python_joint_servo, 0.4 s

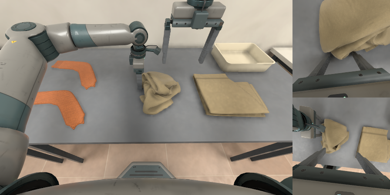R joints 115 35 -89 112 -65 97 -101, 504 -137 1031, 0 0 -100, 0 -100 0, 128. L joints 93 20 -94 96 92 -86 -14, 602 35 821, 0 0 -100, -100 0 0, 92. Torso joints 570. Base. Head 0 53. Camera 130 -1 1287, 60 0 -80, 0 -100 0
right.servo_j([2.000, 0.608, -1.545, 1.957, -1.142, 1.684, -1.763])
right.gripper.move(0.128)
left.servo_j([1.616, 0.343, -1.646, 1.672, 1.603, -1.509, -0.242])
left.gripper.move(0.092)
torso.move(0.570)
base.move(0.000, 0.000, 0.000)
head.move(0.001, 0.918)

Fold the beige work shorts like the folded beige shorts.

left.servo_j([1.603, 0.343, -1.652, 1.673, 1.589, -1.500, -0.242])
